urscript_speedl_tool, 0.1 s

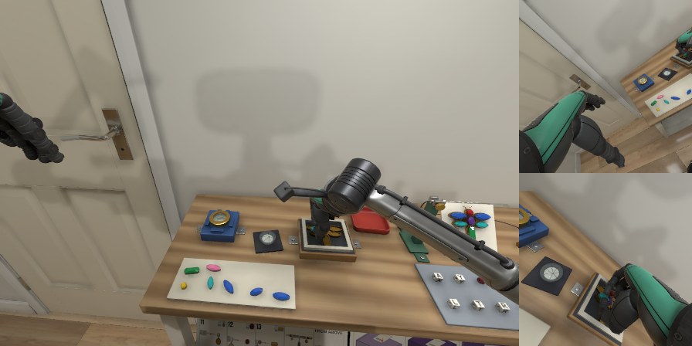R 124 395 394, 0 100 1, 3 -1 100, 1, tips 18 34 107, 18 56 109, 7 45 65, -10 42 58, -22 41 53. L -278 138 218, 0 100 0, -7 0 -100, 96, tips 15 12 123, 21 -106 124, 4 -106 125, -13 -107 122, -28 -104 102. Base. Camera 434, -1 52 85, 100 1 0

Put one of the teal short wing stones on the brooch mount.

speedl(in_tool([-0.005, -0.003, 0.003, -0.01, 0.07, 0.12]), a=5) # right
rq_move(255) # right
set_thumb([0.000, 0.000, 0.000]) # right
set_index([0.000, 0.000, 0.000]) # right
set_middle([0.000, 0.000, 0.000]) # right
set_ring([0.000, 0.000, 0.000]) # right
set_little([0.000, 0.000, 0.000]) # right
speedl(in_tool([0.000, 0.000, 0.000, 0.00, 0.00, 0.00]), a=5) # left
rq_move(0) # left
set_thumb([0.000, 0.000, 0.000]) # left
set_index([0.000, 0.000, 0.000]) # left
set_middle([0.000, 0.000, 0.000]) # left
set_ring([0.000, 0.000, 0.000]) # left
set_little([0.000, 0.000, 0.000]) # left
set_base([0.000, 0.000, 0.00])
